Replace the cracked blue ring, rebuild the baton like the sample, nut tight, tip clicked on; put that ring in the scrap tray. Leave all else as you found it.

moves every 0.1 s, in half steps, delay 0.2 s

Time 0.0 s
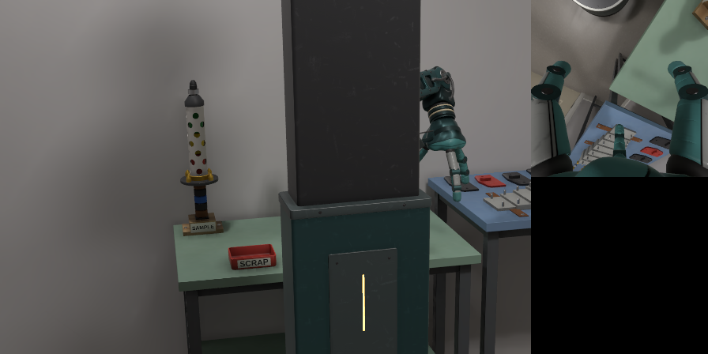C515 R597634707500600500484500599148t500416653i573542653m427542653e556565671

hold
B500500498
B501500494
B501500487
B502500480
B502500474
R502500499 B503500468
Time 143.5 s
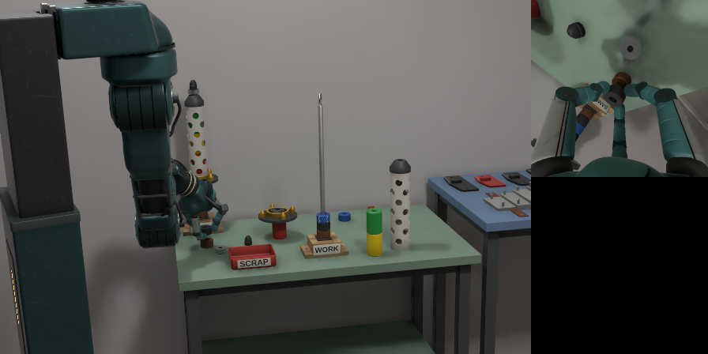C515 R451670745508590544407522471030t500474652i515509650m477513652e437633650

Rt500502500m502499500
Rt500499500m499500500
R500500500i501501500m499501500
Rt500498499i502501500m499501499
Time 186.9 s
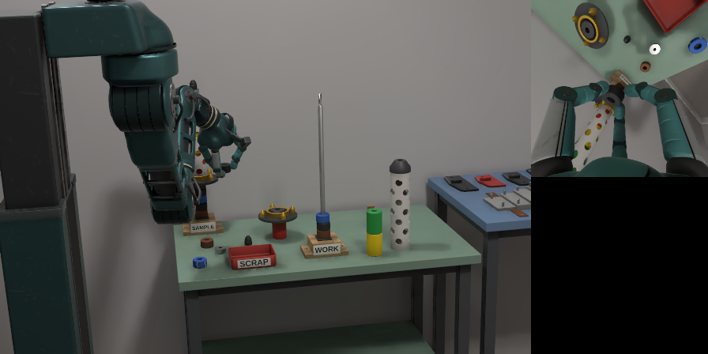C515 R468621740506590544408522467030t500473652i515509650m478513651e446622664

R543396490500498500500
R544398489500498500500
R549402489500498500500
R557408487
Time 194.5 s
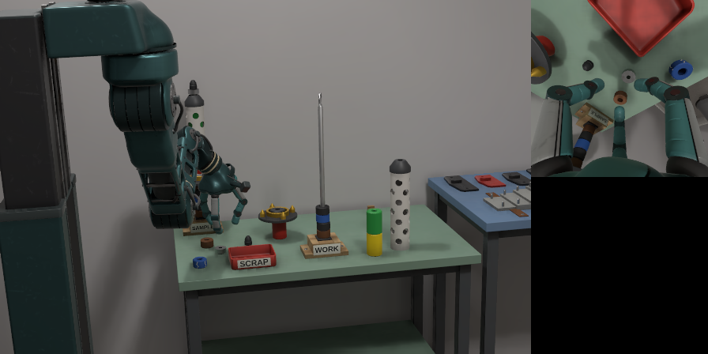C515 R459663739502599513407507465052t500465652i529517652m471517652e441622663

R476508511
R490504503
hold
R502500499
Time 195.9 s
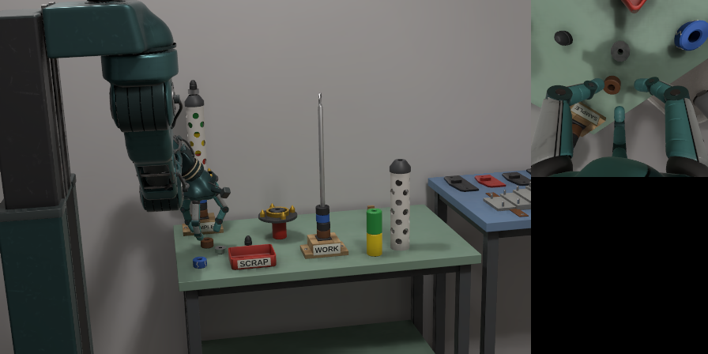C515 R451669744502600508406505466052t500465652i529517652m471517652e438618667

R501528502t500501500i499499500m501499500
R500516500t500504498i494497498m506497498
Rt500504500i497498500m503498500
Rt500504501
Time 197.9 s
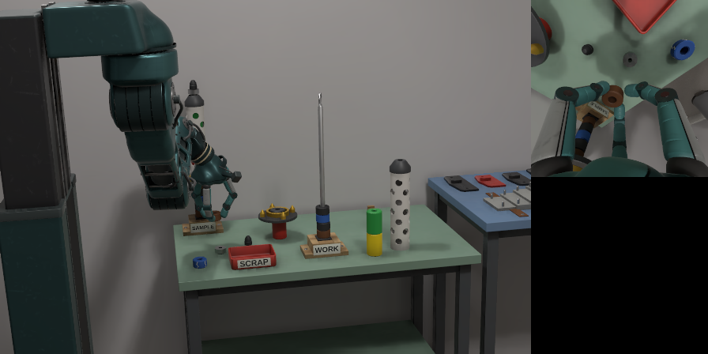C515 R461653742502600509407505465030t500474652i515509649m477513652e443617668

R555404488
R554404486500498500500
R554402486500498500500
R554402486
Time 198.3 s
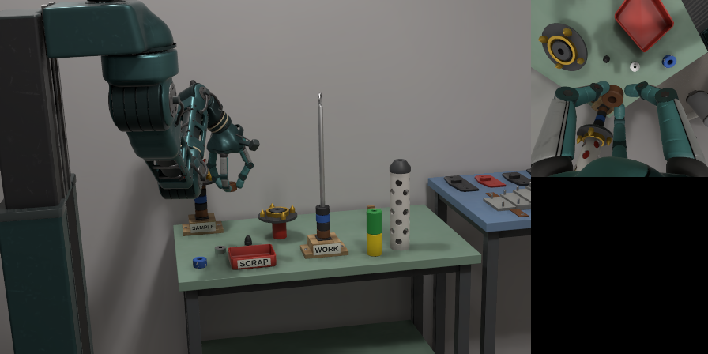C515 R474630739501600509407504463030t500474652i515509649m477513652e449612673

R554404486499498498500
R554404486
R553404489500496500500
R553404489
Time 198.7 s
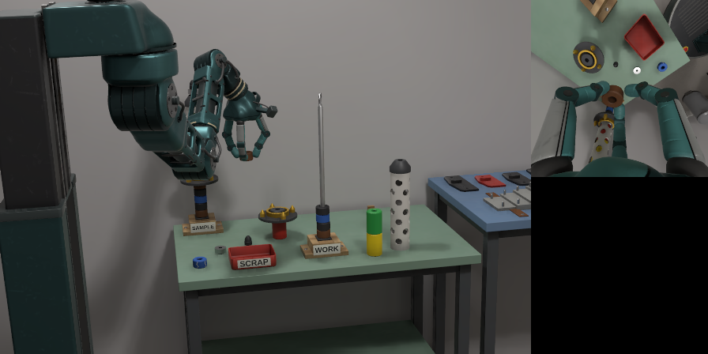C515 R484612736502600509408505462030t500474652i515509649m477513652e457601678

R554404486
R554404486500498500500m508497497
R556404485m508497497
R557406484500498500500m508497497
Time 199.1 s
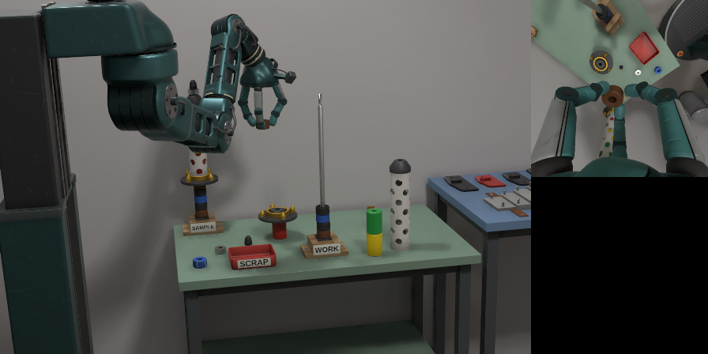C515 R495592734501600509409504460030t500474652i515509649m477513652e466587682

R568414482500498500500m508497497
R579426481500496500500m508497497
R589444478m508497498
R590462477502498499500m508497498
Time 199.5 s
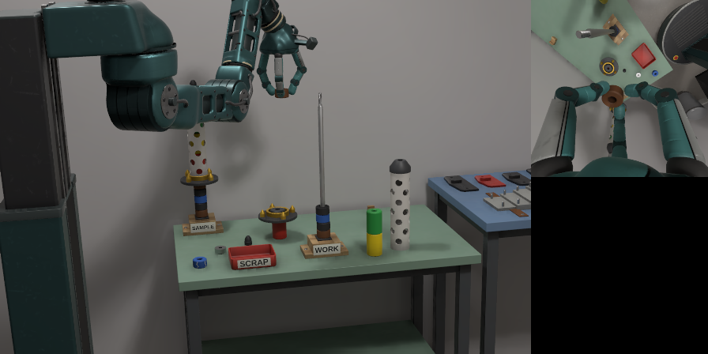C515 R509574730501600508409504458030t500474652i515509649m477513652e477570682

R578482479502498499500m508497497
R557498484m508497497
R532516491m508497497
R511526499m508498497
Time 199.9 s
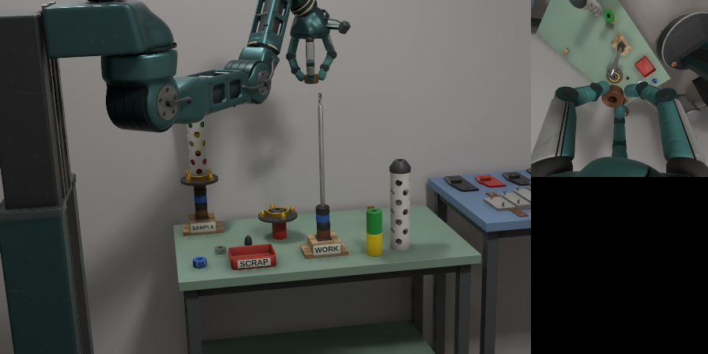C515 R525569726500600509410504457030t500474652i515509649m478513652e487563678

R500522500m508498497
Rm508498497
Rm508498498
Rm508498498
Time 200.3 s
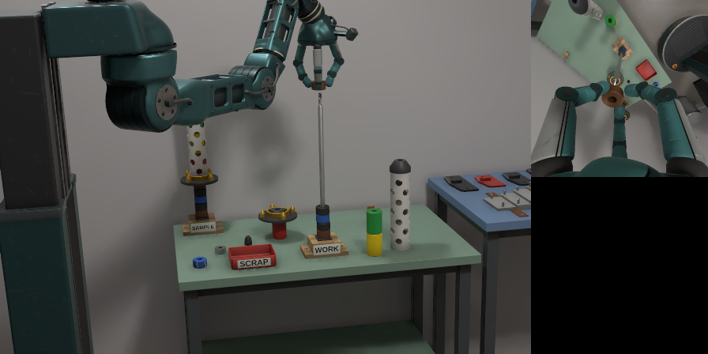C515 R527573726501600509410504457030t500474652i515509649m478513652e488567677

R500500500m508498497
Rm509497497
R501506502m509498497
R503514501m508498497
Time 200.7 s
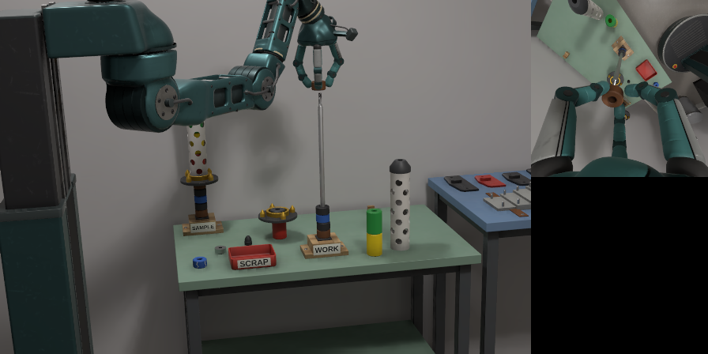C515 R527573726501600509410504457030t500474652i515509649m478513652e487567677

R504526500m508498497
R502532499m508498497
R500540500m508498497
R500548500m508498498
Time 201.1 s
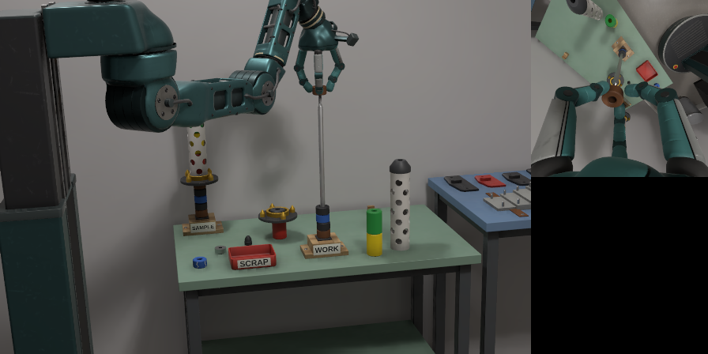C515 R527578726501600509410504457030t500474652i515509649m478513652e487571677

R500554500m508498498
R500556500m508498497
R500554500m509498497
R499552498504500500500m509498497
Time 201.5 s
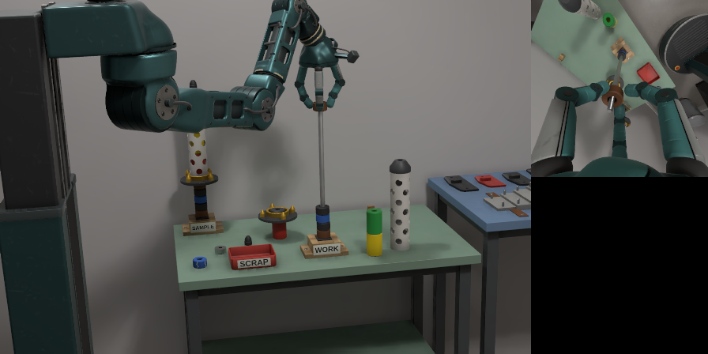C515 R527589726501600509410504457030t500474652i515509649m477513652e487580675

R501546497515500498500m508498497
R501540497527500499500m508498497
R502532495533500498500m508498497
R501530493537500497500m508498498
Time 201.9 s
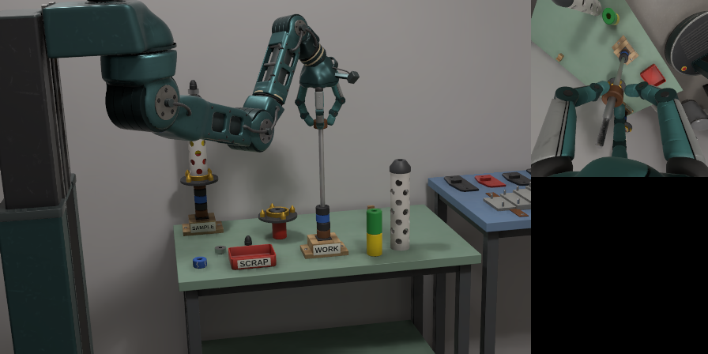C515 R527598726502598519410510457030t500474652i515509649m478513652e486592671

R499532494537500497500m508499498
R500534496536500498500m508499498
R499540498525500500500m509498497
R499554498509500500500m509498497
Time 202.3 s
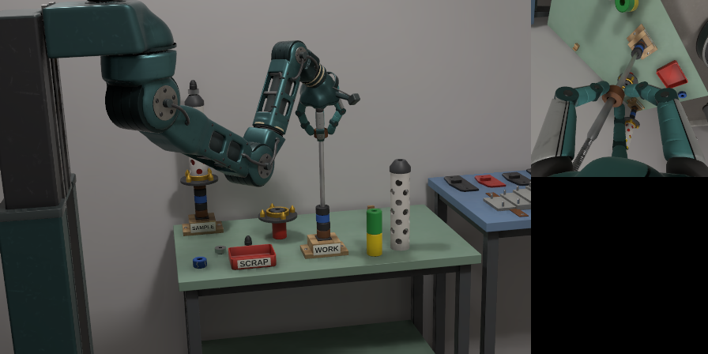C515 R527605726503590544410522462030t500474652i515509649m477513652e484608661

R500570500496500500500m509498497
R501582502491498500500m509498497
R500588500493500499500m509499497
R500592500496500500500m509499497
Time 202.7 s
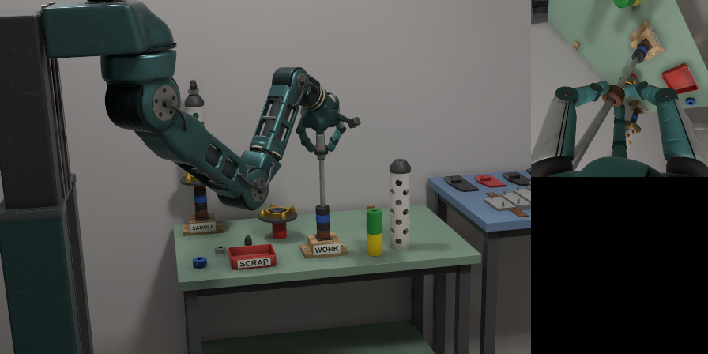C515 R527618726503589545411523462030t500474652i515509649m478513652e481617655

R499590498m509499497
R499586498m509499497
R500572500m509499498
R500552500m509499498
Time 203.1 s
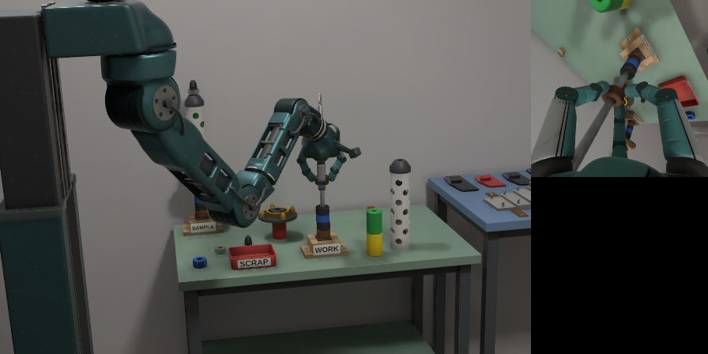C515 R527637726503590543410522461030t500474652i515509649m478513652e476624649

R500534500m509499497
R500526500m509499497
R499520498t500503499m505499499
R499510498t500501500m500500501
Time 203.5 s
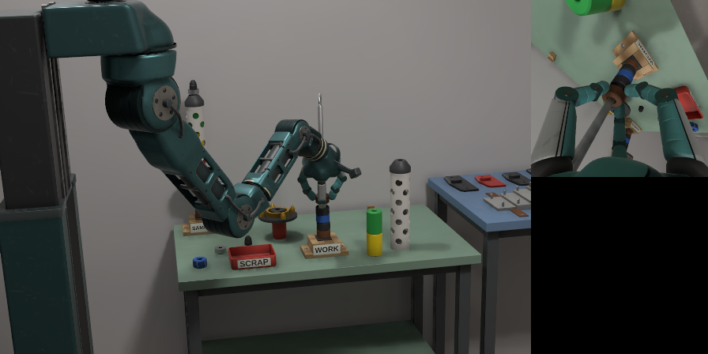C515 R527647726503590543410522461030t500474652i515509649m478513652e474627647

Rt500499500i501501500m499501500
Rt500498500i502501500m499501500
Ri503502500m498501499
Rt500498500m498501500
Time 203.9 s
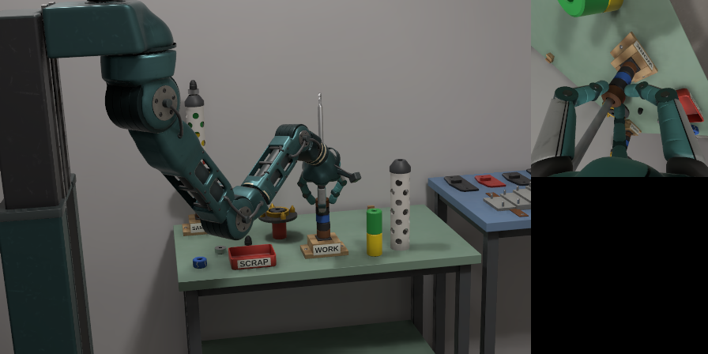C515 R527647725503590543410522461034t500472653i517510649m476514653e473628646

Rt500494500i509505502m494503500
Ri510506503
hold
Ri505503502
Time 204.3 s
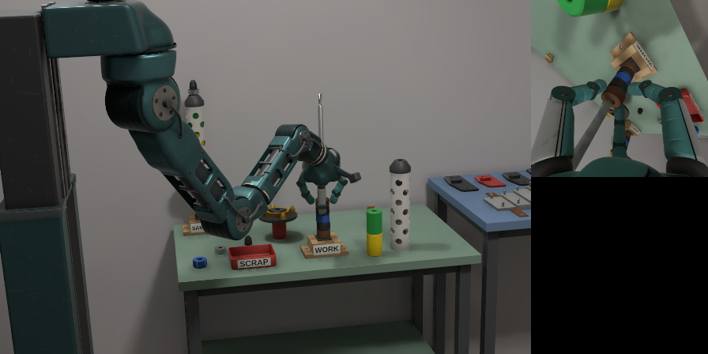C515 R527647725503590543410522461046t500466653i524514651m472516653e473628646

Ri503502501
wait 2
R496486481t500495500i505503500m496502500
R488472463500502500500t500490500i510506500m491505500
R467468454498506501500t500485500i513508500m487507500
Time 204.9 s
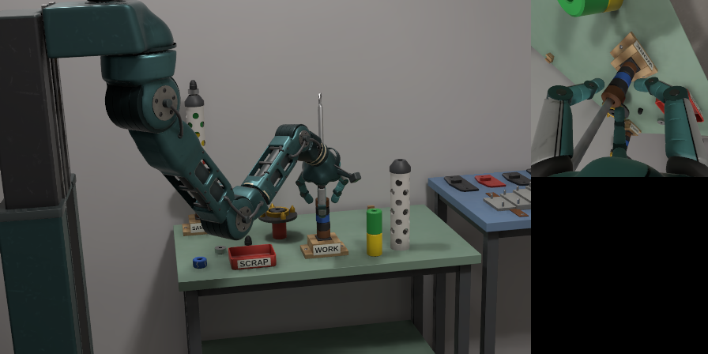C515 R527647725503590543410522461053t500465653i529517653m470517653e473628646

R440472458497512502500t500484500i515509500m485509500
R412484478494518501500t500483500i516509500m484509500
R395500501492522502500t500483500i516509500m484509500
R394514532490524503500t500483499i516509499m484509499
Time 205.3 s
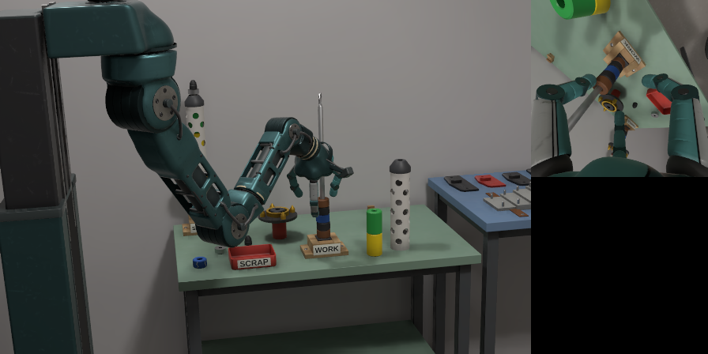C515 R519641716505590542408521467088t500447653i545526653m455526653e467632643

R403524556492526502500t500486499i513507499m487507499
R424532577492526502500
R445538590493526504500t500496500
R470540597493524504500
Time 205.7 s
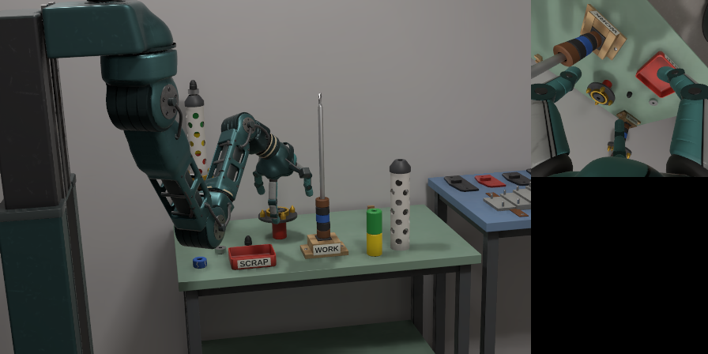C515 R496645726512593535403518485132t500426652i564537652m436537652e456631651

R487538596492522502500
R498532582494518501500
R501522559498512501500
R501512531500506500500
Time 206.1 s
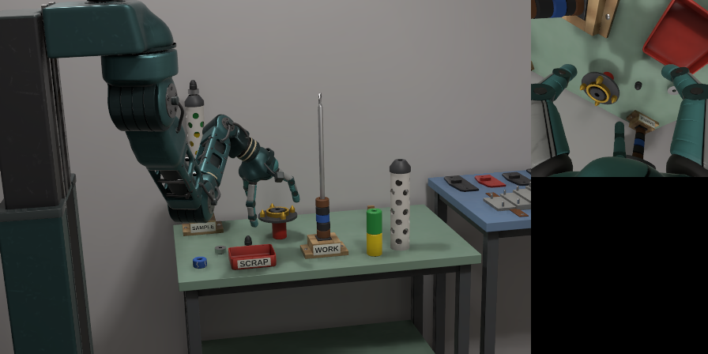C515 R492652744515595528401516498134t500424652i565537652m435537652e454618667

R500504509
hold
hold
R505514504
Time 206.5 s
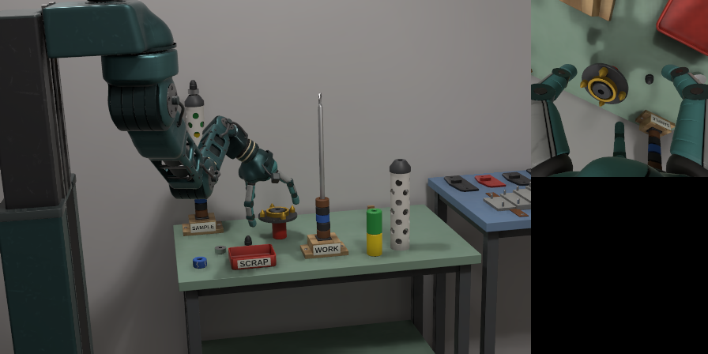C515 R492655749516595526401516502134t500424652i565537652m435537652e454613670

R508530509
R509540511
R510542513501500502500t500504500i497498500m503498500
R509540511t500510500i492495500m508495500
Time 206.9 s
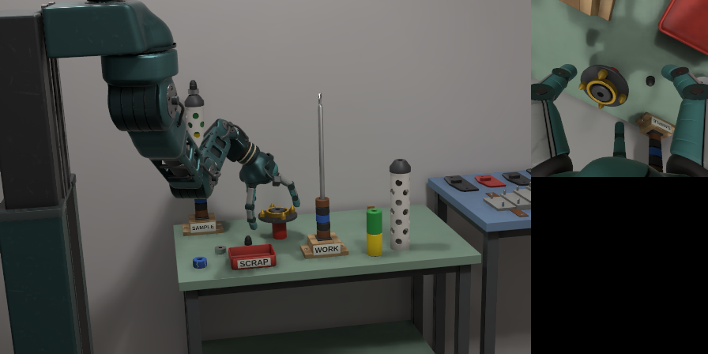C515 R493659751516595526401516502134t500424652i565537652m435537652e454612671

R505532509t500512500i489494500m511494500
R503518505t500509500i489494500m511494500
Rt500496500i489494500m501500500
Rt500499501i496497501m507496501
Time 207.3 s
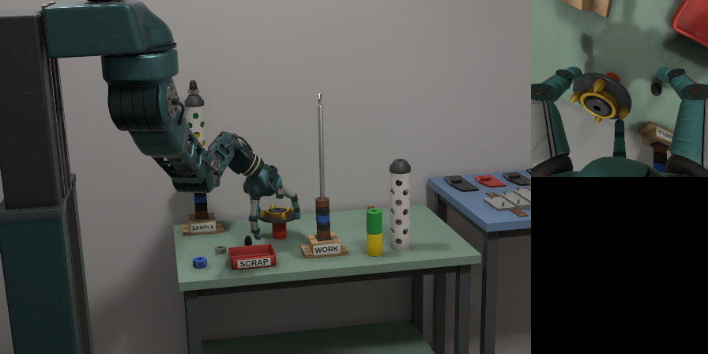C515 R495666753515595527401515502114t500433652i554531652m443533652e455609673

Rt500507502i492495501m514492501
R500502500t500515502i487493500m519489501
Rt500515501m516490500
Rt500522499i487492497m522487498
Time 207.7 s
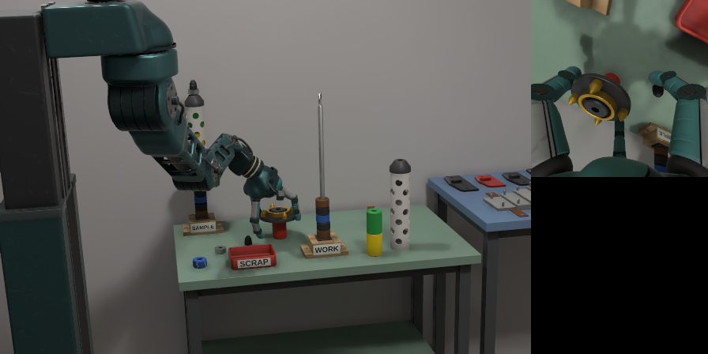C515 R495666753515595527401515502107t500431653i546527653m446531652e455609673

Ri491495498m521487498
Rt500519500m522486499
Ri498499500m523485498
R500498500m523485498
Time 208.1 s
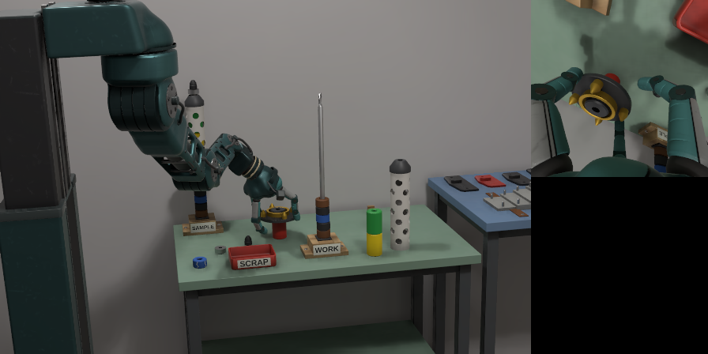C515 R495666753515595527401515502095t500433652i532518651m445532652e455609673

R500482500m523485498
R500462500m523485498
R501434502500496500500m523485498
R500412500500492500500m522485498
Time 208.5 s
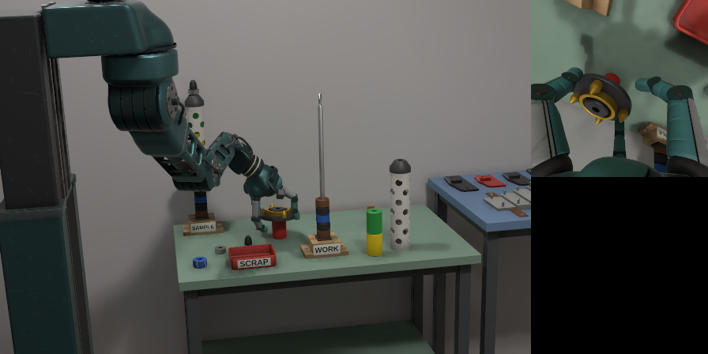C515 R495662753515595527401515502094t500433652i531518651m445532652e455610673

R502394499502488499500m522484498
R501388497502484499500m522484498
R502386499500484500500m522484498
R500386500500484500500m522484498
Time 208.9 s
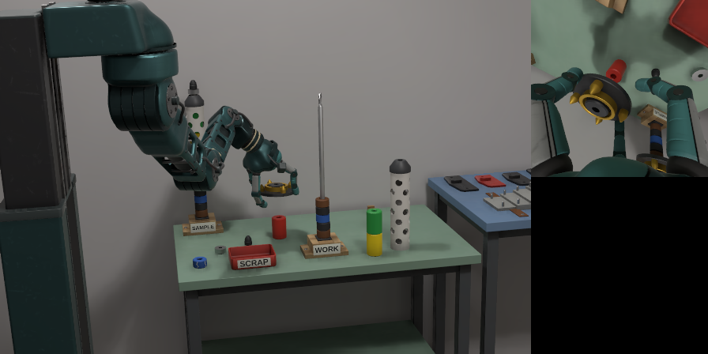C515 R495643753513595528401515494094t500433652i531518651m445532652e456609673

R500386500500484500500m522484498
R500388500500484500500m522484498
R503386498500484500500m522484498
R506388494502484499500m522484498
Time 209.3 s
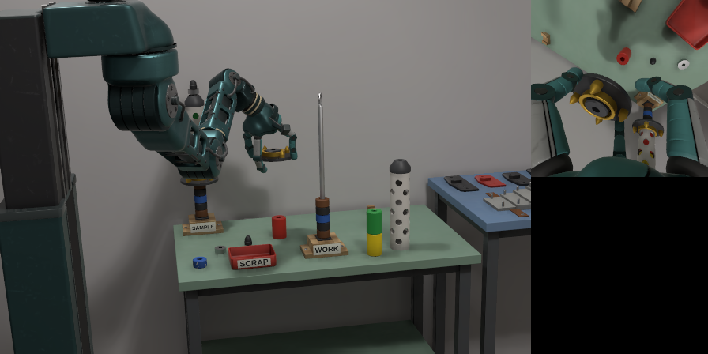C515 R495620753509595529403515483094t500433652i531518651m445532652e459601678

R512388489502482499500m522483498
R519392480500480500500m522483498
R531396469500480500500m522483498
R542404460500480500500m522483498
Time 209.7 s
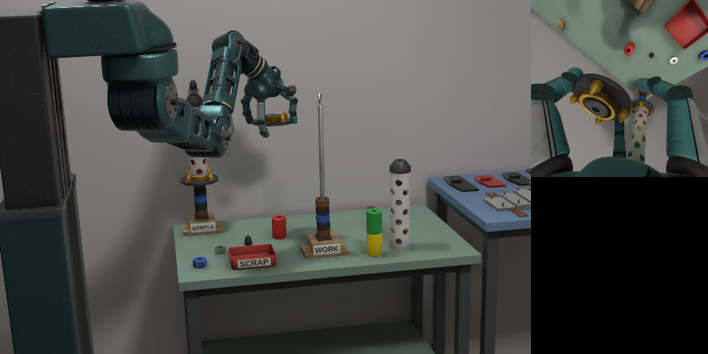C515 R497597751506595530406515470094t500433652i531518651m445532652e464590682

R552416450500478500500t501518500m521483498
R561428441500478500500t501518500m521483498
R569444431501480502500t501518500m521483498
R574458427503480501500t501518500m521482498
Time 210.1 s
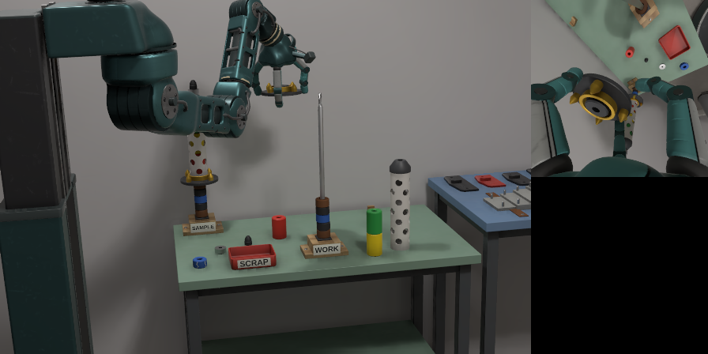C515 R507580741501595530412515455094t500433652i531518651m445532652e475581681

R573474429502482499500t501518500m521482498
R567486435500484500500t501518500m521482498
R555496446500488500500m521482498
R539504460500492500500t501518501m521482498
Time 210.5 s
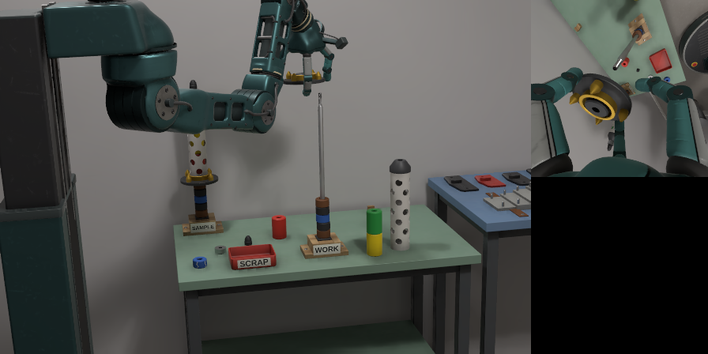C515 R524573725497595530419515443094t500433652i531518651m445532652e490579673

R521516477t501518501m521482498
R510522490t501518501m521482498
R501518497t501518501m520482498
Rt501519501m520482498
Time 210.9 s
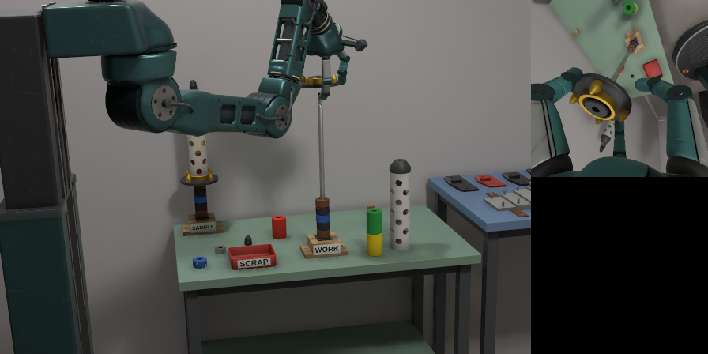C515 R528576721496595530421515441094t500433652i531518651m445532652e495582668

Rt501519500m520481498
Rt501519500m520481498
Rt501519501m520481498
Rt501518501m520481498
Rt501518501m520481498
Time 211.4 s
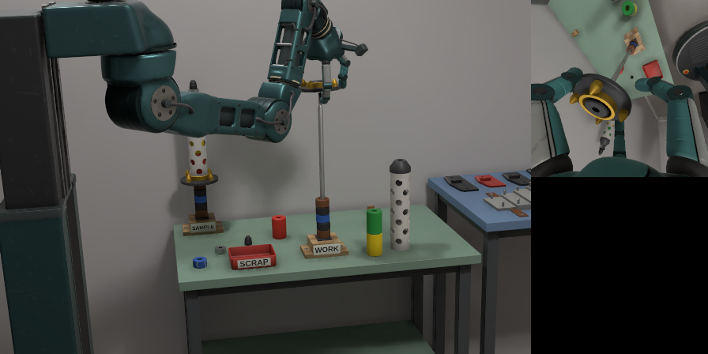C515 R528577721496595530420515441094t500433652i531518651m445532652e495583668

Rt501519501m520481498
Rt501519501m520481498
Rt501519500m519480498
Rt501519500m519480498
Rt501519500m519480498
R499504498t501518501m519480498
R501514497503498501500t501518501m519480498
R501526497t501518501m519480498
R501534497t501518500m519480498
R501542497t501518500m519480498
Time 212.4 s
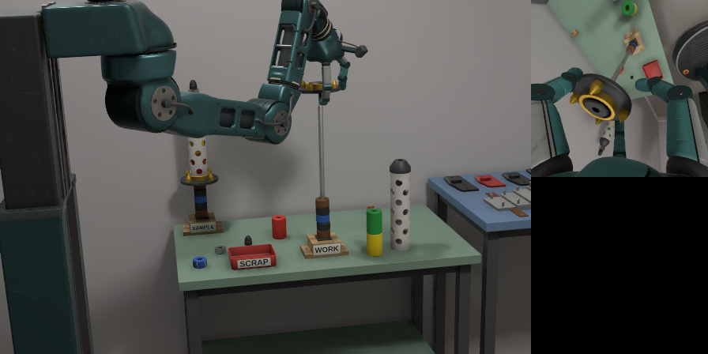C515 R528580721496595531421515441094t500433652i531518651m445532652e495585667

R499548498t501518500m519480498
R500558500t501518501m519480498
R500570500t501518501m518480498
R499582498t501518501m518480498
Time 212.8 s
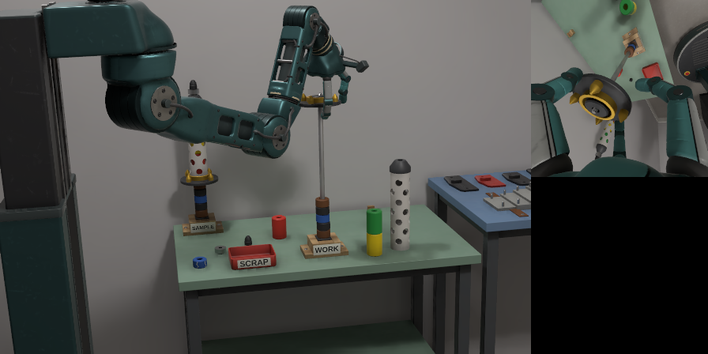C515 R528589721496595531421516441094t500433652i531518651m445532652e493594665

R499590498t501519501m518480498
R500594500t501519501m518480499
R500594500t501519501m518479499
R499594498t501518500m518479498
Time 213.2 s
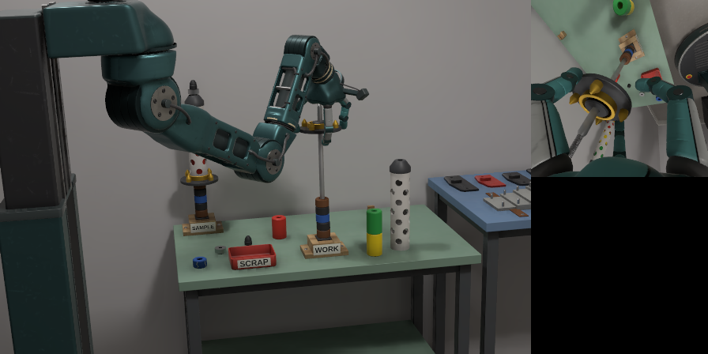C515 R528607721495595531421515441094t500433652i531518651m445532652e488607659

R499594498t501518500m517479498
R499592498t501519500m517479498
R499588498t501518501m517479499
R500574500t501518501m517479499
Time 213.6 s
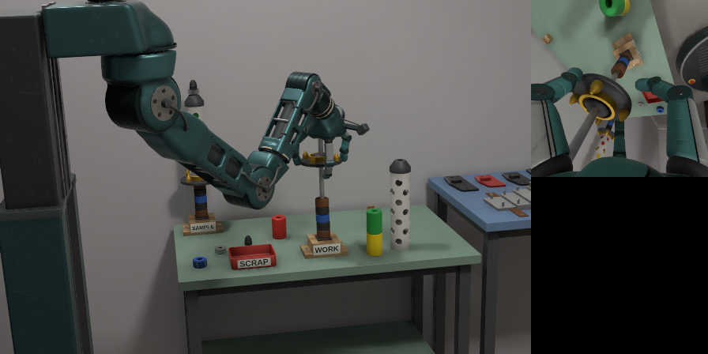C515 R528630721495595531421515441094t500433652i531518651m445532652e482618653

R500554500t501518501m517479499
R500536500t501518501m517479499
R499528498t501518501m517479499
R499520498500500500500t501509501m509491500
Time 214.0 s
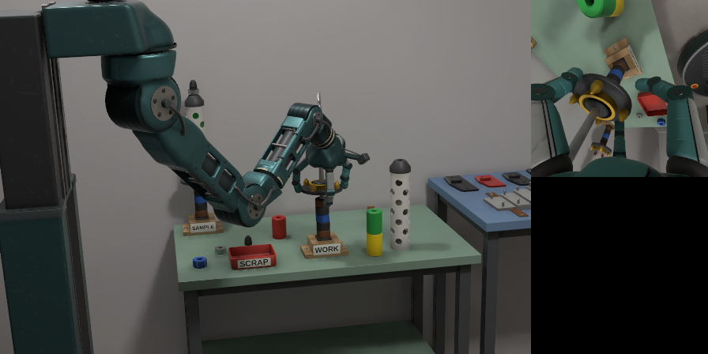C515 R528642721495595531421515441094t500433652i531518651m445532652e479623649

Rt500500499m500500501
Rt500499500i501501500m499500500
Rt500499500i502501500m499501500
Rt500499500i503502500m499501500
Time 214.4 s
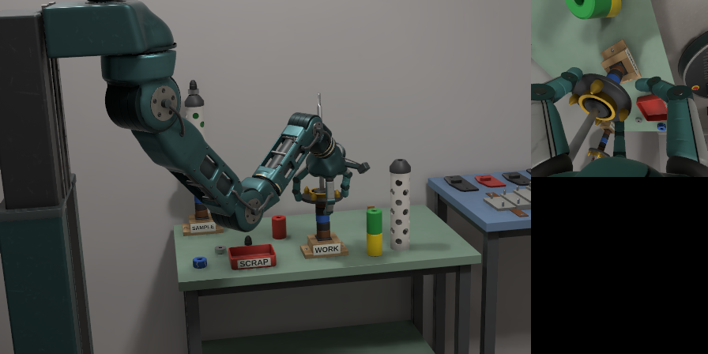C515 R528645720495595531421515441096t500432651i531518651m443533652e479624648

Rt500498500i503502500m498501500
Rt500495500i512507501m494504500
Rt500490500i521512501m490506500
R500500500t500489500i528516501m488507500
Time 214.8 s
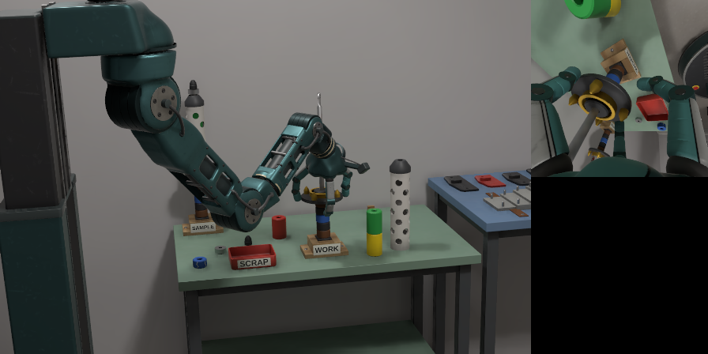C515 R528645720495595531421515441102t500429651i534520651m442534652e478624648

Rt500496500i522512500m493504500
Rt500502501m499501500
R500500500t500506501m503498501
Rm504498500
